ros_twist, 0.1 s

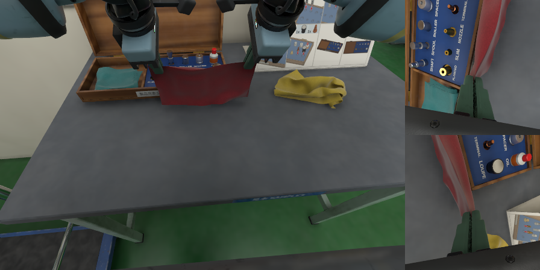R 604 -142 134, 41 5 -91, 91 -1 41, 2. L 601 73 132, 40 -6 -91, -92 1 -40, 2. Base. Head -4 53. Camera 231 -5 353, 60 -4 -80, -7 -100 0

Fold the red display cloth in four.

right_twist: {linear: {x: -0.034, y: -0.005, z: -0.050}, angular: {x: 0.00, y: -0.11, z: 0.01}}
right_gripper: {position: 0.000}
left_twist: {linear: {x: -0.044, y: 0.006, z: -0.051}, angular: {x: 0.00, y: -0.11, z: -0.01}}
left_gripper: {position: 0.000}
cmd_vel: {linear: {x: 0.000, y: 0.000}, angular: {z: 0.00}}
head: {pan: 0.00, tilt: 0.00}
